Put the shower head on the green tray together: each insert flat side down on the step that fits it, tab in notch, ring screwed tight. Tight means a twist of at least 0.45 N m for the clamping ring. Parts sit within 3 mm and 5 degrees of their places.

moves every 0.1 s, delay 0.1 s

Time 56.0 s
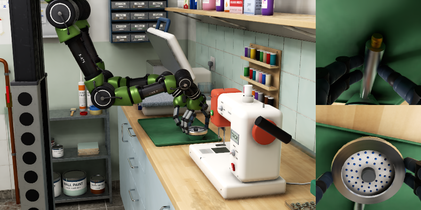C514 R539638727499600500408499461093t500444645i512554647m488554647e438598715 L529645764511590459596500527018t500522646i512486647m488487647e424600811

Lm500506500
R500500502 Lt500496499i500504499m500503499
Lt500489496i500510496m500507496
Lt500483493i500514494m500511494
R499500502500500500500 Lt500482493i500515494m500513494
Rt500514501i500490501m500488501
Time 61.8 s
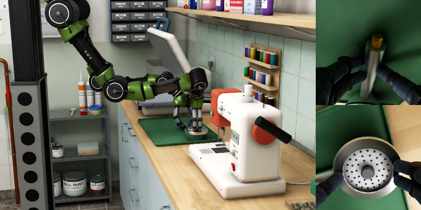C514 R539636727500600499483499402065t500458640i512540642m488541642e451592711 L529645764511590459596500527013t500520645i512488647m488491646e424599811

R498504501500579499500
R498504501500579499500t500501500
R499503501500575499500
R500499501500555499500
R500495501500529499500
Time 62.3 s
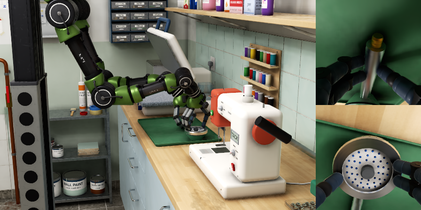C514 R539636727499600500409499460065t500458640i512540642m488540642e439598715 L529645764511590459596500527013t500520645i512488647m488491646e424599811

R500494501500492499500
R500495501499461499500
R499496500500439499500
R500498500500429499500
R501498500501425499500
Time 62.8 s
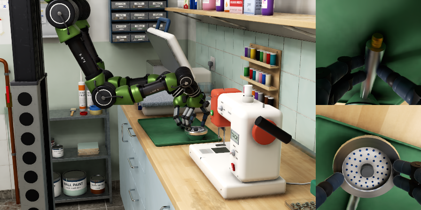C514 R539635727499600499433498425064t500459640i512540642m488540642e442596713 L529645764511590459596500527013t500520645i512488647m488491646e424600811

R501498501502423499500
R501498501502422500500
R500498501502426500500
R499502502502446500500
R499505502501472500500
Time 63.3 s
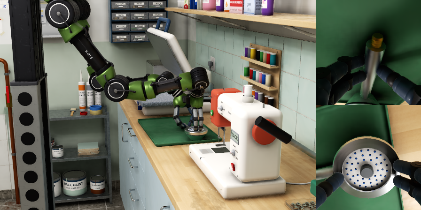C514 R539636726501600499518499402064t500459640i512540642m488540642e454589711 L529645764511590459596501527013t500520645i512488647m488491646e424600811

R499506501501509500500
R499504501500540500500
R498504500500562501500t500499500
R498504500500573501500
R498503500501577500500
